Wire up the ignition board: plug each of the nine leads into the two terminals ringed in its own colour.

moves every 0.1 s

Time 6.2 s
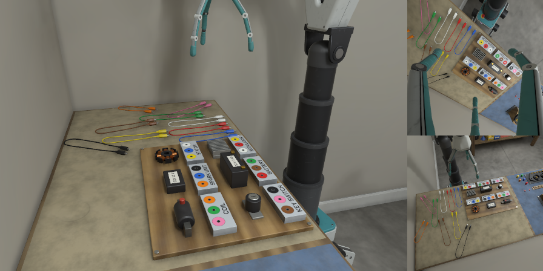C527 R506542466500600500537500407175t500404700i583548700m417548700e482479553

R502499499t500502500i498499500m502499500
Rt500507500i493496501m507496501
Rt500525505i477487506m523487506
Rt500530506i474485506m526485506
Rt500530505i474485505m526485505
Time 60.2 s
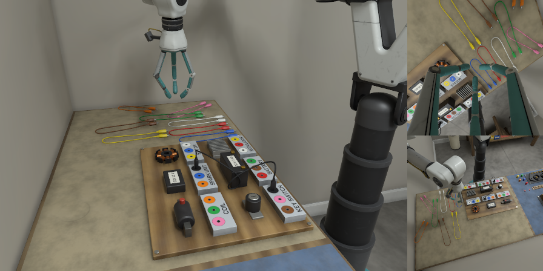C527 R474581484499599514584493554029t500478699i516509699m480512700e522500549

R473499533501542501500
R472499534501542501500
R471499535500543500500
R470502537500543500500
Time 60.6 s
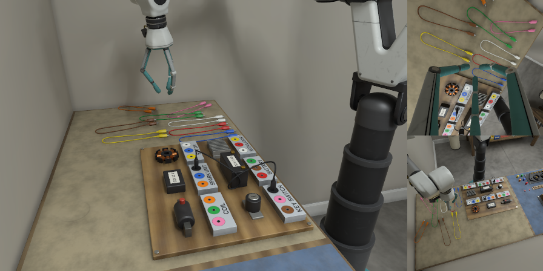C527 R465582496506599513599493508029t500478699i516509699m480512700e523499549

R469508538500543500500
R469516539500542501500
R471528537501542501500
R474539534501540501500
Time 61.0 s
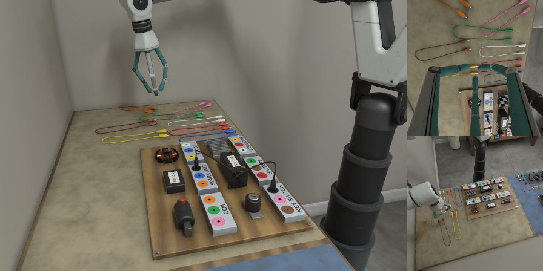C527 R455588508512599509592492461029t500478699i516509699m480512700e522500549

R479547527501532501500
R484548521500523501500e487508490
R490544514500513501500e489507490
R493537510
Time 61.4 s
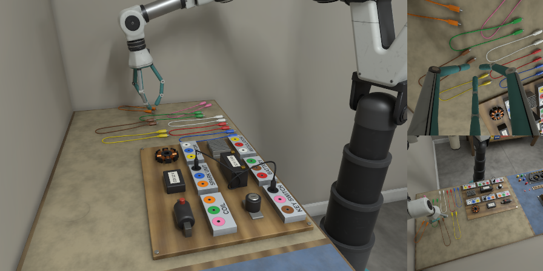C527 R449604515514599505578492438029t500478699i516509699m480512700e518503545

R496529507
R497522505
R499512503
hold
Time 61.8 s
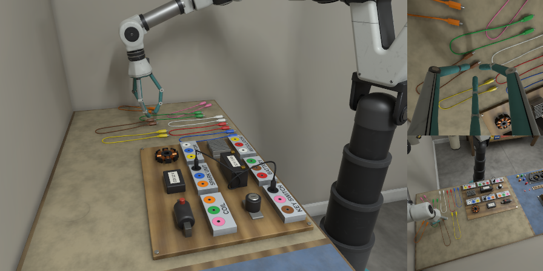C527 R448611517514599505578493438029t500478699i516509699m480512700e516505543

hold
R502499499
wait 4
R502498499
hold
hold
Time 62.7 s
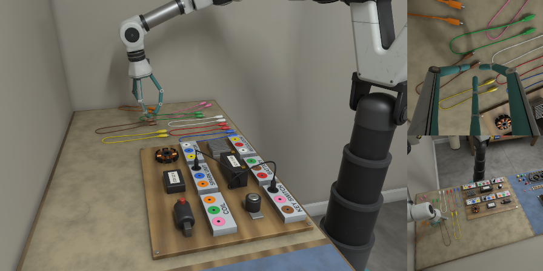C527 R448611517513599505578493438029t500478699i516509699m480512700e516505543

R502507499500502500500
R501516500500504500500
R501522500
R500520500
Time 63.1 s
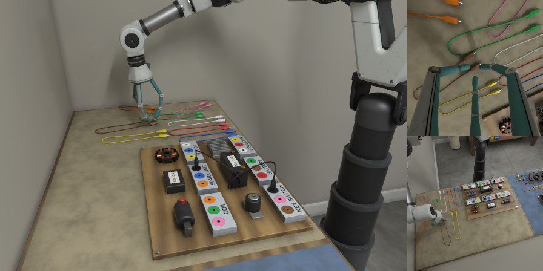C527 R448617517514599505576493435029t500478699i516509699m480512700e515506542

R501514499500501500500
R502509499
R503505500
R505503501
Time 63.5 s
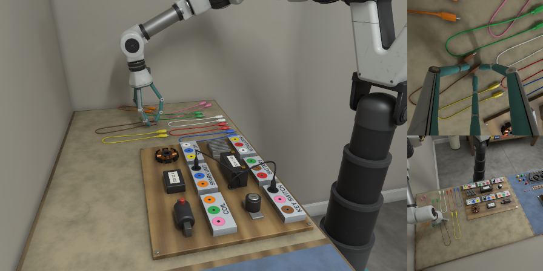C527 R448620517514599505576493435028t500478699i515509699m480512700e514507541

R505503501
R506503501
hold
R503503500
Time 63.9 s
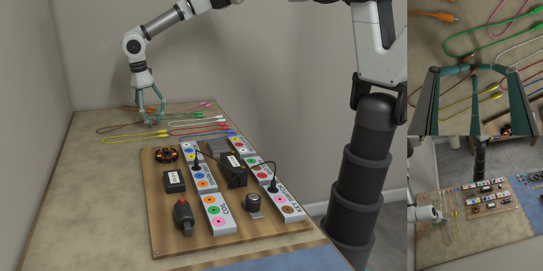C527 R449621517514599505576492435029t500478699i516509699m480512700e514508541

hold
hold
Rt500503501m503498501
hold
Rt500503501m504498501
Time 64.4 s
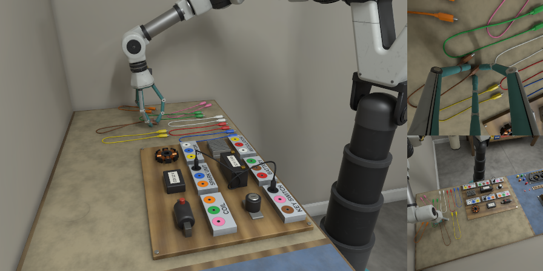C527 R449621517514599505576492435025t500481700i516509699m483510701e514508541

Rt500505500m505497500
Rt500506499m505497499
Rt500506499m506496499
Rt500504499
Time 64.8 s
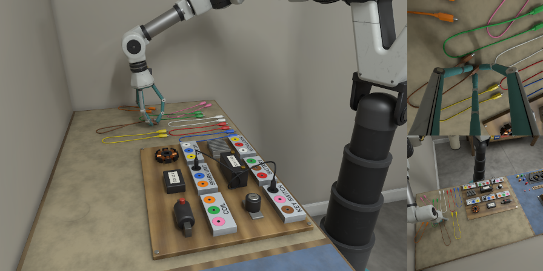C527 R449621517514599505576492435017t500487700i516509699m489507700e514508541

Rt500504499
Rt500505499m503498498
Rt500505499m505497498
Rt500505499
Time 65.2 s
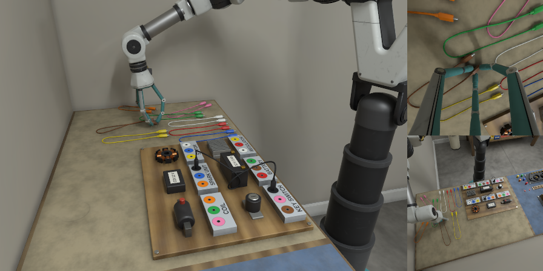C527 R449621517514599505576492435015t500489700i516510699m490507700e514508541

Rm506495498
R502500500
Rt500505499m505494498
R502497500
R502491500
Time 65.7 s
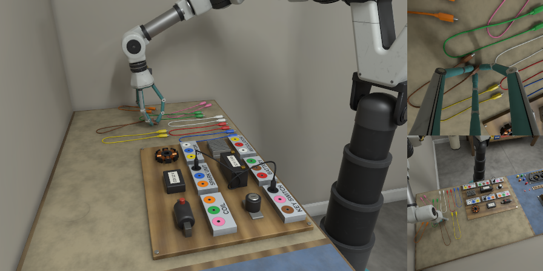C527 R449621517514599505576492435015t500489700i516510699m490506700e514508541

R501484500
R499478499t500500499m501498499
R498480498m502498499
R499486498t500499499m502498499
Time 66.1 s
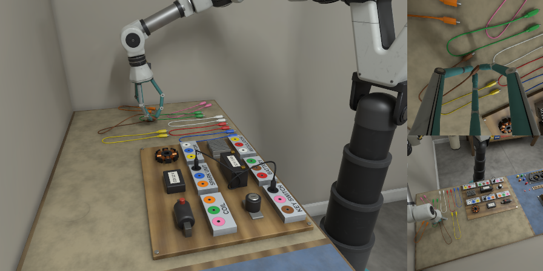C527 R448615517514599505576493435015t500488699i516509700m490506700e515506543

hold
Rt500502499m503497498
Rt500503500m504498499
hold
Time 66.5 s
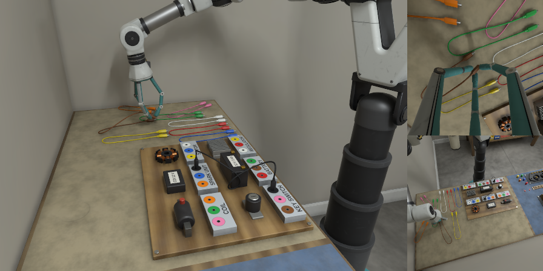C527 R448614517514599505576493435014t500488699i516509700m491505699e515506543

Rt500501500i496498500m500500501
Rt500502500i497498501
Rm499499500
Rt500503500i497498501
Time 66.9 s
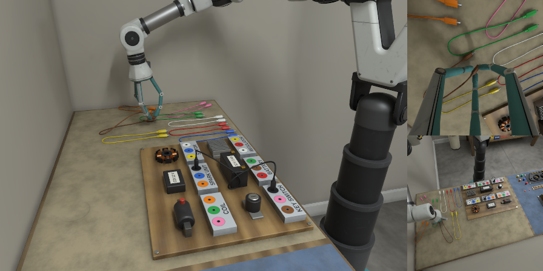C527 R448614517514599505576493435014t500489700i514508701m489506700e515506543

Rt500503499i496497499m501498498
Ri495496499
Rt500502498i493495497m502497498
hold
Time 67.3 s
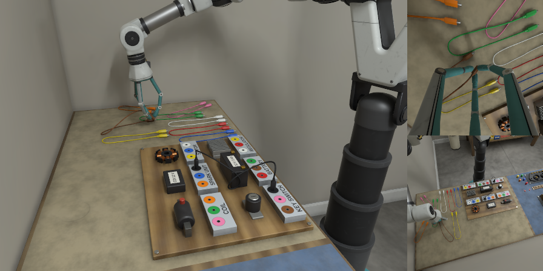C527 R448614517514599505576493435011t500489699i511506700m489505699e515506543

hold
hold
hold
R500493499i494497498m505499499
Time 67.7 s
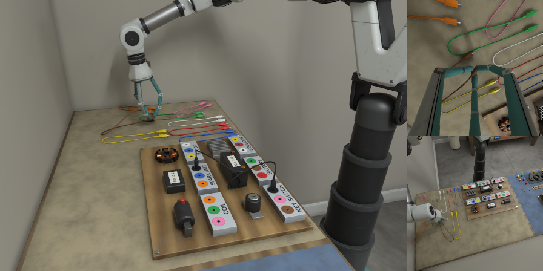C527 R448614517514599505576493435010t500489699i510505700m489505699e515506543

R498488498t500508497i488493495m511495496
R496484497t500512495i482490492m517491493
R495483497
R496486497t500511496i484491493
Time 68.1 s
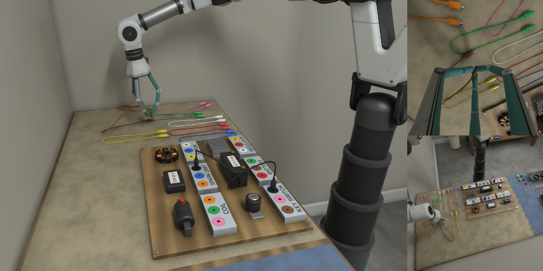C527 R446610516514599505576493435007t500491698i508505699m490505699e515505542

hold
hold
Rt500510497m515490493
hold
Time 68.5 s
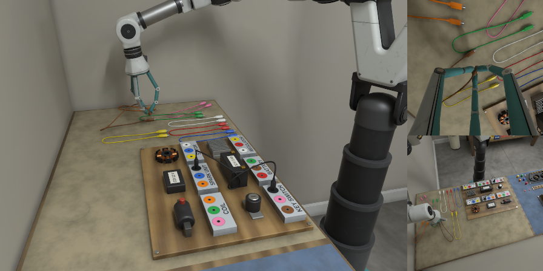C527 R446609516514599505576493435007t500490698i508505699m490505699e515505542

hold
hold
R503488498
R504476497
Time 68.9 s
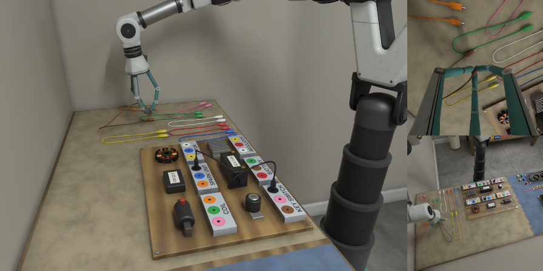C527 R446607516514599505576493435007t500490698i508505699m490504698e515505542

R505459495
R506447493
R507438491500499500500
R507432490500498501500
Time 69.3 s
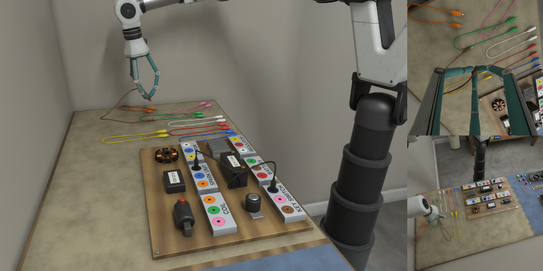C527 R447591513513599505576493435007t500490698i508505699m490504698e518502545

R508429490499497501500
R509427490499496502500
R509427491499495502500t500512496i483490493m516490493
R508427490499495502500t500511496i485490493m515491494
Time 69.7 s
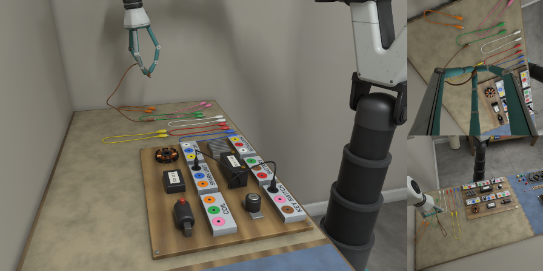C527 R449567510510599504579494439007t500490698i508505699m490504698e521499548

R508427490499495502500t500512496i484490493m516490493
R508427490499495502500t500514495i482489491m519489492
R509428488499494502500t500511496i485491493m515491493
R510431487498494502500
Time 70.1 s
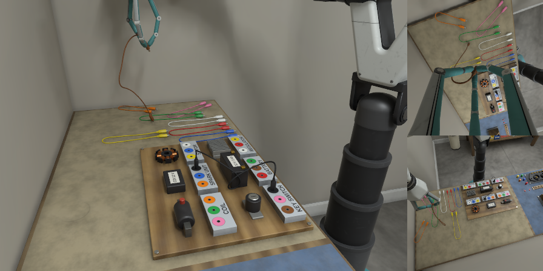C527 R451544507508600503583495444007t500490698i508504699m490504698e520496548

R509445487499495502500
R507461488499496501500m515490494
R506473490500497501500
R506478491499497501500e501484498
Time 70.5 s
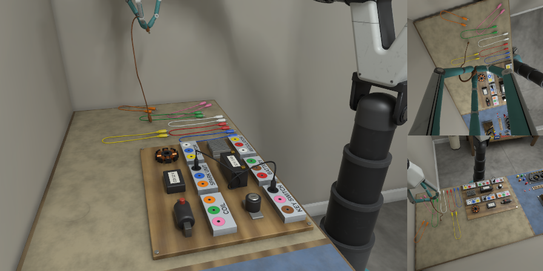C527 R453531503506600502585496448007t500490698i508504699m490504699e518493546

R506479491e503480499
R506480491499498501500e503481500
R507476487499498501500e501482498
R512467476499496502500e499477495
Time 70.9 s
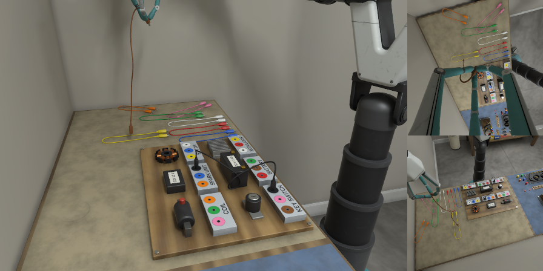C527 R454525500505600501587497450007t500490698i508504699m490504699e519487545

R517461463498494502500e496474491
R521461450498493503500e495471488
R524467442497493503500
R525476437497493503500
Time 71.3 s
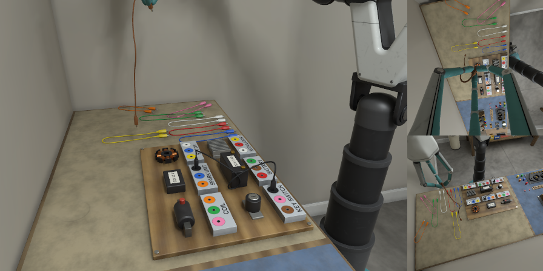C527 R460513484501600500590499457007t500490698i508504699m490504699e517477542

R526484435497492503500
R526491433496492503500
R526496432496492502500
R526498432496492502500t500512496i485490493m515490493e489482479
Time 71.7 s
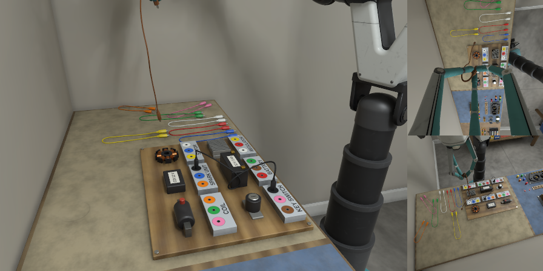C527 R466510464498600497593500464007t500490698i508504699m490504699e513471535

R526499432496492502500i484489493m516489493e489480477
R526499432496491503500i485490493e489480475
R526499433495491503500t500514495i483489492m518488492e489481473
R526499433495491503500t500516494i480487490m520487490
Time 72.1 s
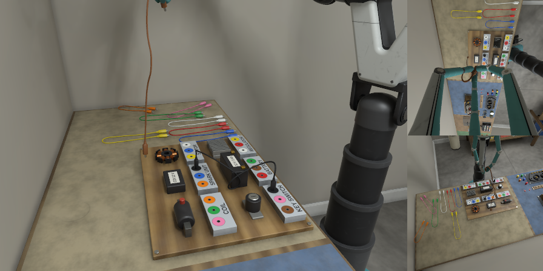C527 R475510439496600492597502475007t500490698i508504699m490504699e509463525

R525499433495492502500t500514495i483489492m518488492
R525499432496492502500t500511496i486490493m515490493
R525499432496492502500
R526500432495492502500e490483460
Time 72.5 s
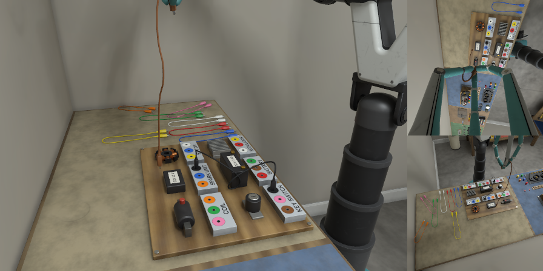C527 R482510416494599488599504484007t500490698i508504699m490504699e505456512

R526501433495492502500i486491494
R526502433495492502500
R525505433495492502500
R525508433495492502500
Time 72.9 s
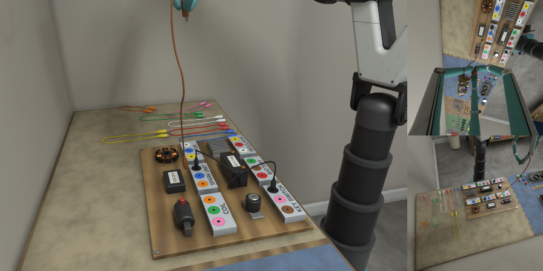C527 R490512394493598482600505492007t500490698i508504699m490504698e502450496

R525512434495492502500e494494453
R525516436495492502500
R524523438496492502500
R523531442496492502500
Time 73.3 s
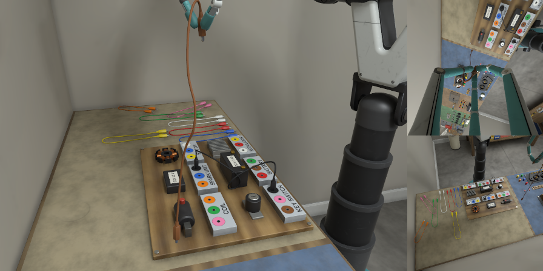C527 R497518372493597478600507501007t500490698i508504699m490504698e500448479

R521539446496493502500
R520547453495493501500t500512496i485490493
R522552465496494501500
R530552484496494501500m515489493
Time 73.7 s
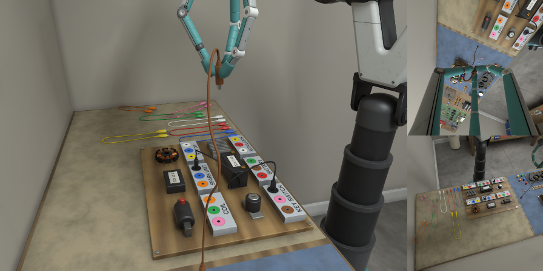C527 R504533357494596473599509509007t500490698i508504699m490504698e497453465

R539549503496494501500t500513496m516489493e494511500
R548541521496494501500t500512496i486491494m514490493
R551536533496494501500
R549537536497495501500
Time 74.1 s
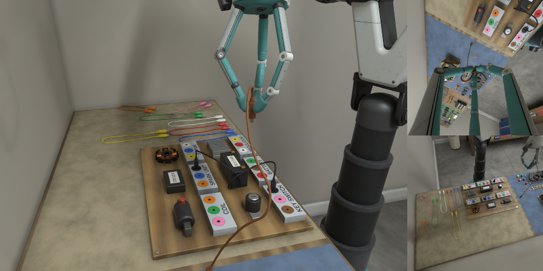C527 R518547363494595469598511515007t500490698i508504699m490503698e496455466

R544543534498495500500
R538552528498496500500
R531559523499496500500e493517492
R525564518e493521483
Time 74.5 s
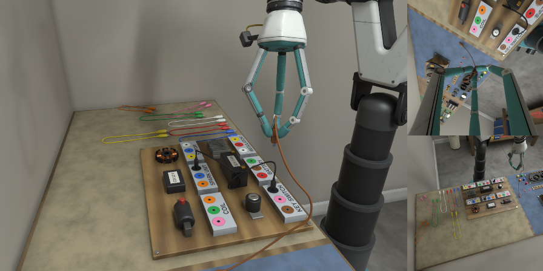C527 R530565372495594466597512519007t500490698i508504699m490503698e494459467

R521566514e489532480
R521566513
R521563513
R522557514
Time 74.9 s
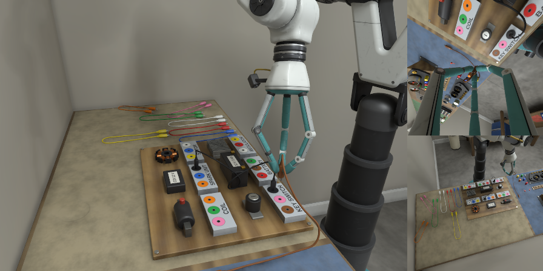C527 R536587377496594466597511520007t500490698i508504699m490503698e491469459

R523549515e493535482
R523540515e495531485
R521531514e496526489
R518523511e498523491
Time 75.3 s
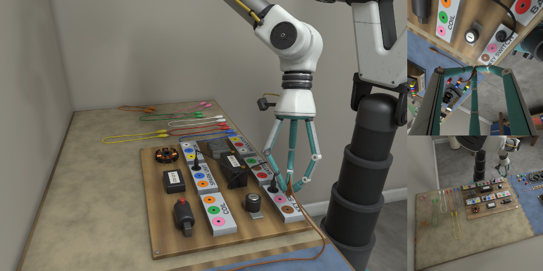C527 R543600382496594466597511520007t500490698i508504699m490503698e489481453

R514515508e498516495
R509508505e499509498
R505503502e499504501
Re499500502
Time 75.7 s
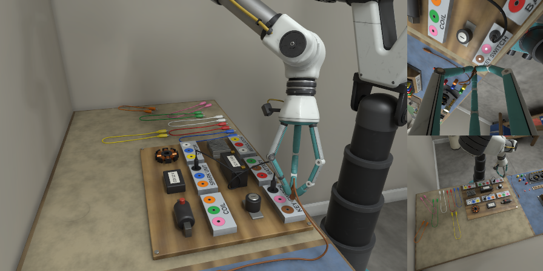C527 R546603383496594466597512520007t500490698i508504699m490503698e489485451

hold
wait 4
R501500500
R501501500
Ri487490494m514490494
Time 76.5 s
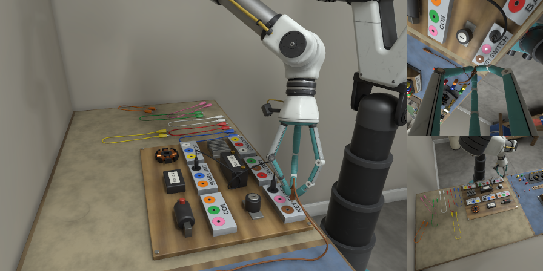C527 R546603383496594466597512520007t500490698i508504699m490503698e489485451

hold
hold
R500505503500501502500
R499510506501502503500
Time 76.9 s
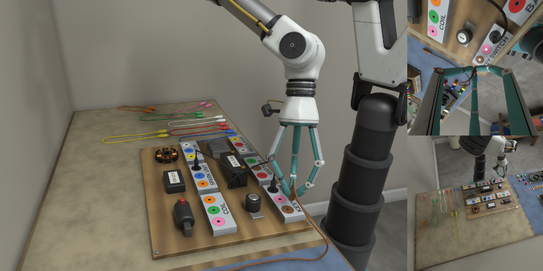C527 R545604383495594466597512520007t500490698i508504699m490503698e489486451

R499513506
R500513503e499511499
R501511501e500508498
R501509501e500506499
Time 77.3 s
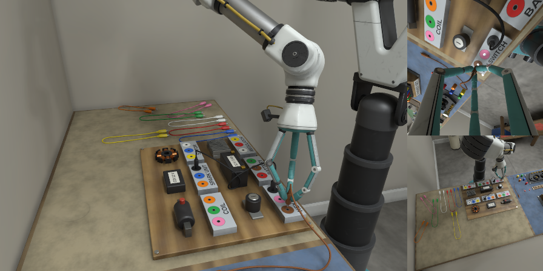C527 R545608385493594467597514518007t500490698i508504699m490503698e489490449

R501508500e499505501
R501508500e499505501
hold
Rt500513495i486490494m515489493
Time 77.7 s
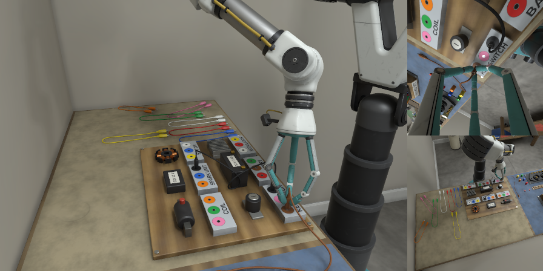C527 R545611385493594467597514518007t500489698i508503699m490503698e489491449

Rt500515494i484489493m517488492
Rt500517493i482488491m520487490
Rt500518493i481487491m521486490
hold
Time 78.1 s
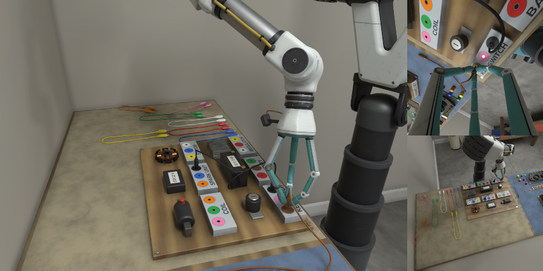C527 R545611385493594467597514518006t500490698i508503698m490503698e489491449

R501502500
R501505500e498512506
R501508500e496518510
R501509500
R501509500e497518510
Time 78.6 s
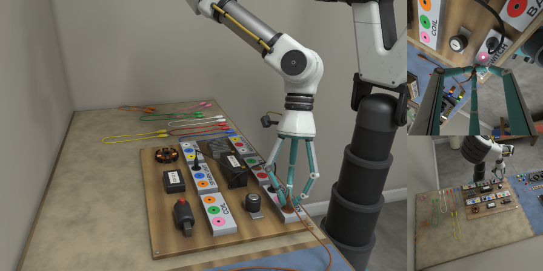C527 R545612385493594467597514518006t500490698i507503698m490502698e488495450

Re498512507
hold
hold
Ri483487492m522488490
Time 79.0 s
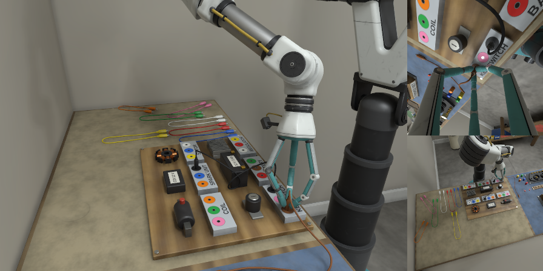C527 R545613385493594467597514518006t500490698i507503698m489502698e488497452

hold
R501504500
R501500500
R501497500
R501496500
R501497500
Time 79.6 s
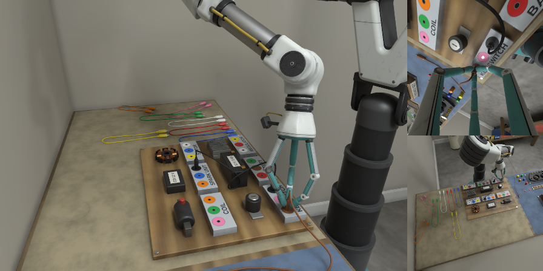C527 R545612385493594467597514518006t500490698i507504698m490503698e488497452

Rt499515494i486488493m519489491
Rt499517494i483486492m521487490
Rt499518493i482486491m522487489
Rt499518493
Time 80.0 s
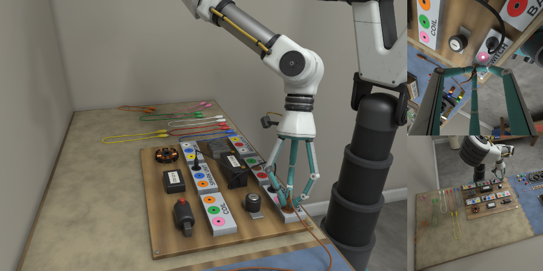C527 R545612385493594467597514518006t500490698i508504699m490503698e488497452

Rt500500499i498498498m504498498
Rt500495499i505503499m495502499
hold
Rt500496499i505502499m495502499
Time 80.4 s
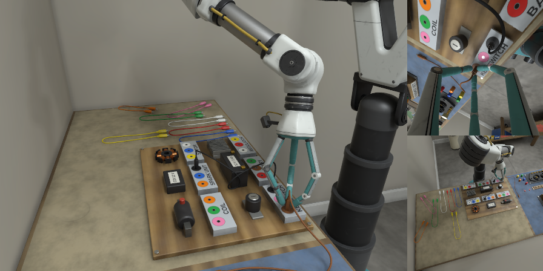C527 R544612385493594467597514518016t500486697i512506698m486505697e488496452

Rt500493501i506503501m493505501
Rt500494502i503502502m495505502
Rt500495502
Rm500502501
Rt500499501
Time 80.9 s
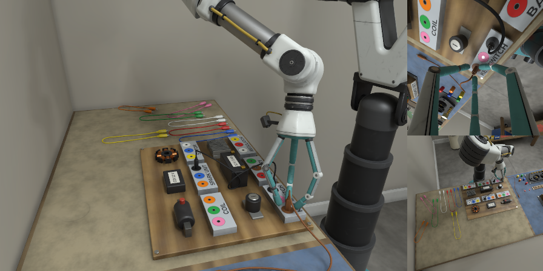C527 R545612385493594467597514518028t500478700i516508700m481511699e488496452

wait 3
R501488499501500500500
R501477499504500499500e501476501
R499461497510497498500e504457498
R498452494515492497500e508447495
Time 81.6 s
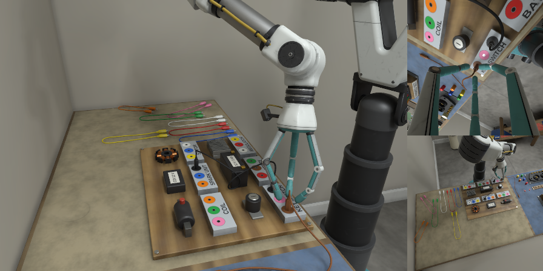C527 R544608386493595469597513519028t500478700i516508700m481511699e488490452

R495449489519484497500
R492452485520477498500
R488460481520471498500
R484467478519468499500
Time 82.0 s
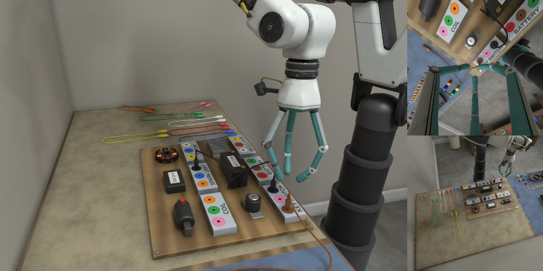C527 R541591383499600492591504542028t500478700i516508700m481511699e492476448

R481476475518466501500
R479482473515464503500
R477489472512462504500
R476493472508460504500
